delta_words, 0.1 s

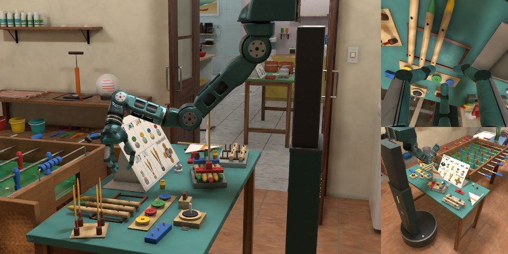R -262 524 1565, 15 99 -6, 47 -2 88, 43, tips 0 -30 152, 25 15 153, -26 15 152. Base. Camera 668, 0 23 97, 100 1 0

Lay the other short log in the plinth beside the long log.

R left 16 down 36 near 36 ccw 6 tipleft 5 close 1t500499500i500500500m500500500 B500500500
